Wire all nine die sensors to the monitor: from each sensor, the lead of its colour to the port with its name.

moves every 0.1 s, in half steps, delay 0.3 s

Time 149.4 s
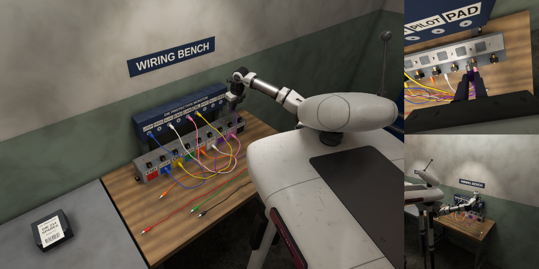C541 R543702541489599513580501559014e614661472

R497500500
hold
hold
hold
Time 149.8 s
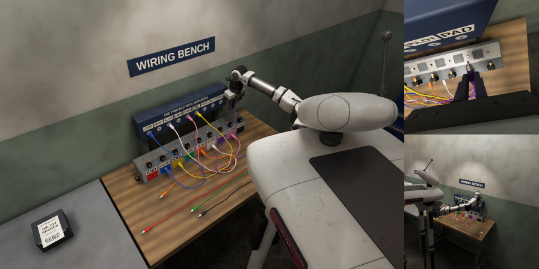C541 R543703545490598514580500560014e611662474

R486502515
R476504530
R470504535
R474504534500502500500
R479500527
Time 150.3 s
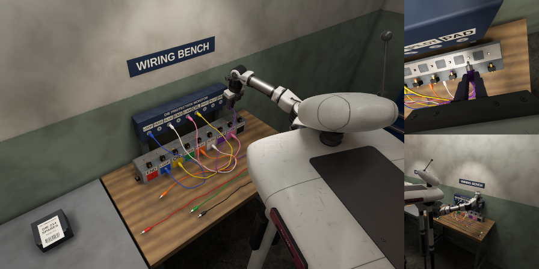C541 R541703547489598514580500560014e609662474

R485500522
R488500519
R488500519
R483500520
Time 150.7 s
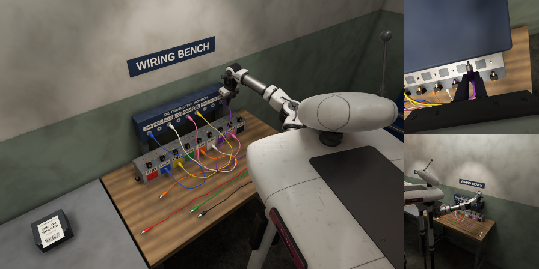C541 R536704554489598514581500559014e598663477

R482500525
R482502525
hold
R494500511
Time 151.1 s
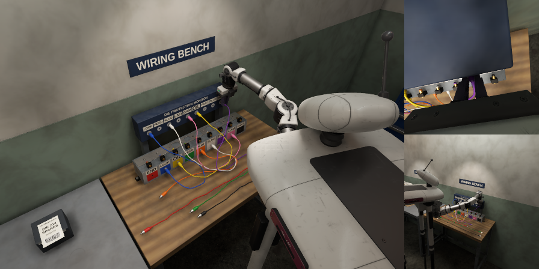C541 R534703556490599512581500559014e593664478

R499502501
R500500500
hold
hold
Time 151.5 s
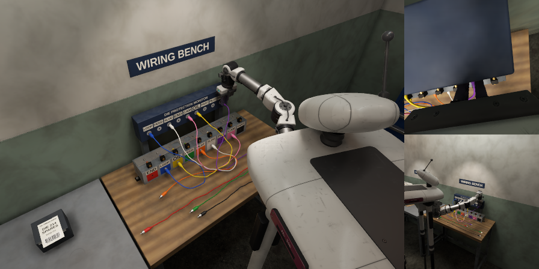C541 R534704557491599512581500559014e591664479

R499500501501500501511
hold
hold
hold
R500498497
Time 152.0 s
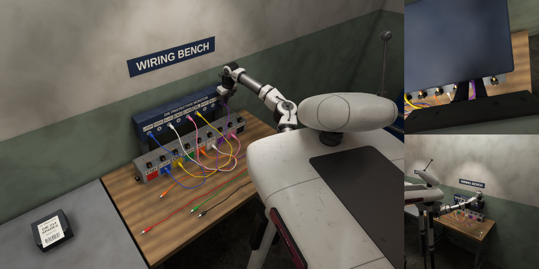C541 R534704557490599514581500559014e593664478

R506486492
R515472481500502500500
R535464455500510500500
R553470431500522500500
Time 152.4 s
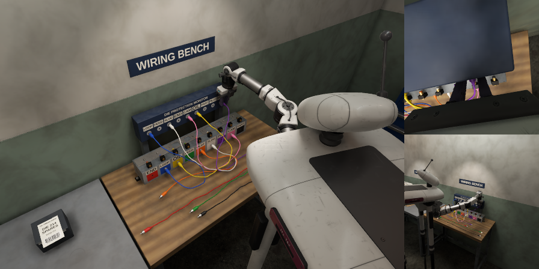C541 R534703557489598514581500559025e594664478

R562488420500540500500
R559512420499556499500
R556528422497564500500e581492462
R556536425497566500500
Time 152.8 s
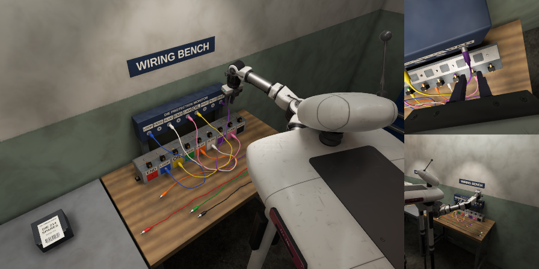C541 R542697546491598516587500550025e605659475

R555542426499568501500
R552546429499568499500
R548552430499566499500
R543558434497566500500
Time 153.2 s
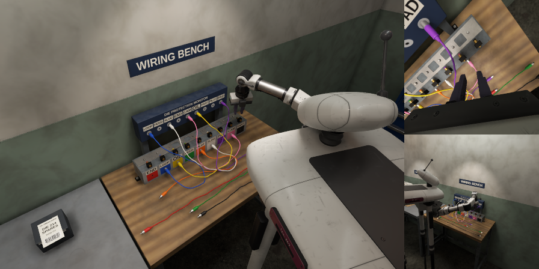C541 R553703531499598518600500508025e623656466

R537566440499566501500
R530574446500566500500
R522584453499566499500
R518590463497562500500
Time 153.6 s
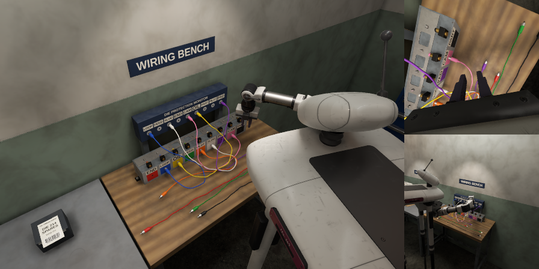C541 R563714517506598516592500461025e633654458

R514590477499544501500
R511580488500524500500
R506554495
R503528500500502500500
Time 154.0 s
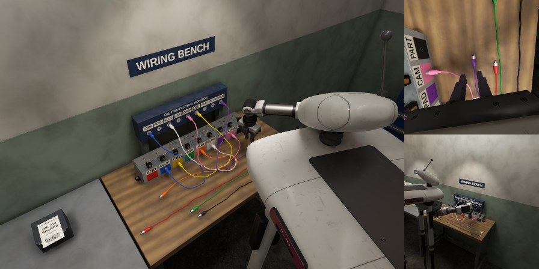C541 R567732508513599511566500425025e636657457

R501510501
hold
hold
hold
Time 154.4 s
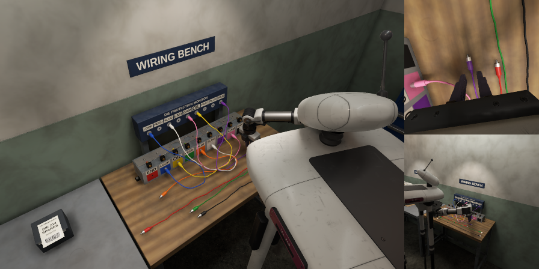C541 R568742507514598511561500421025e637662459

R505518506
R511536512
R512544513
R509538510
R505530506
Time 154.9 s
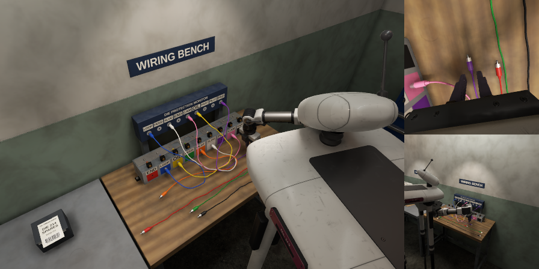C541 R569743508514598511561500421025e637662459

R503520503
R501512501
R500506500
hold
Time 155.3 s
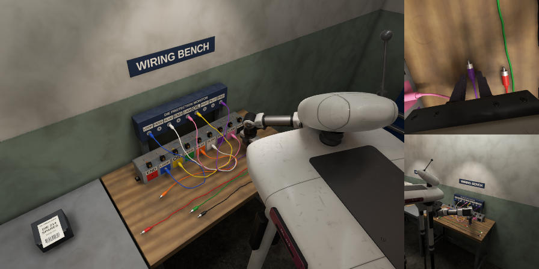C541 R571751510514599511561500421025e637667460

hold
R500502500500500500476
hold
hold
hold
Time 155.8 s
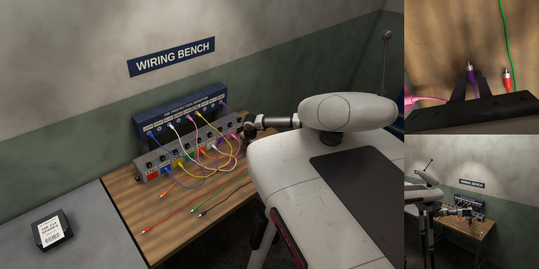C541 R571753510514598511561500421025e637668460

hold
hold
hold
hold
